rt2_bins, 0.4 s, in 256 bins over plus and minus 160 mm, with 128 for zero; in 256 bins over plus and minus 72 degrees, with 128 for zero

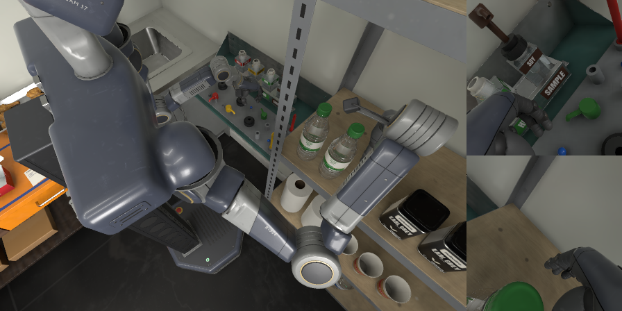R 493 -356 1230, 0 0 -100, 94 34 0, 96, tips 15 -12 123, 21 106 124, 4 106 125, -13 107 122, -28 104 102. L 481 132 964, 0 0 -100, -98 21 0, 38, tips 15 -20 124, 24 -73 126, 6 -73 125, -10 -40 66, -21 -39 60. Base. Camera 59 -432 1744, 23 43 -87, 82 -57 -7

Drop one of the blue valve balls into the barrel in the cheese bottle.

0 128 128 128 128 128 128 0 128 128 128 128 128 128 128 128 128 128 128 128 128 128 128 128 129 128 128 128 128 153 128 128 128 128 128 128 128 128 128 128 128 128 128 128 128 128 128 128
